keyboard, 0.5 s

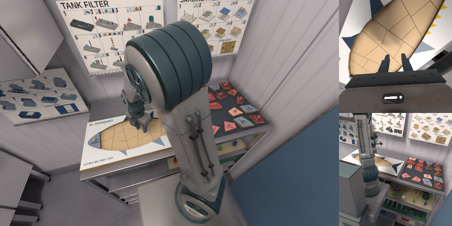R -143 563 388, 0 100 0, 88 0 -47, 33. Base. Head -17 49. Camera 640, 0 75 66, 100 0 0

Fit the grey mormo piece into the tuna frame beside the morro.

> d136 w22
